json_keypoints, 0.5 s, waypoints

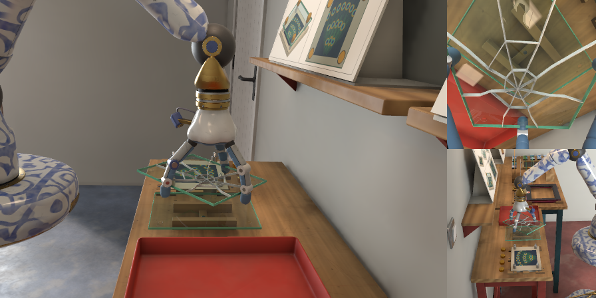R 515 -92 78, 3 -2 -100, 96 28 2, 142, tips 0 -87 142, 74 57 138, -62 38 145. Base. Camera 462 -717 342, 11 95 -29, 99 -10 6
{"arm": {"points": [511.3, -88.8, 198.2, 437.4, -114.2, 76.4, 593.0, -69.0, 80.3], "thumb": [0.0, -86.7, 141.6], "index": [74.0, 57.4, 137.5], "middle": [-62.1, 38.3, 145.5]}, "base": [0.0, 0.0, 0.000]}

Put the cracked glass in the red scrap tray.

{"arm": {"points": [530.2, -243.3, 199.3, 485.1, -304.0, 77.3, 586.1, -183.4, 81.5], "thumb": [0.0, -51.0, 148.9], "index": [44.4, 23.8, 149.3], "middle": [-53.2, 31.2, 147.7]}, "base": [0.0, -0.1, 0.000]}
